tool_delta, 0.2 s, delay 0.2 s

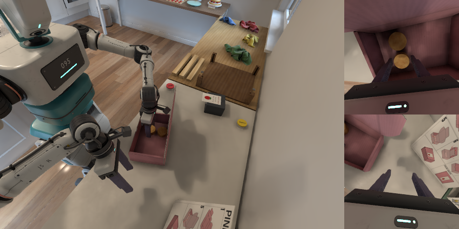R -110 593 189, 34 93 -17, 18 -24 -95, 76. L -61 719 486, 0 100 0, -18 0 -98, 66. Base. Camera 740, 6 77 64, 100 -8 0

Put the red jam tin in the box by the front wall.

R500500500 L500492414500500500500 B500500500
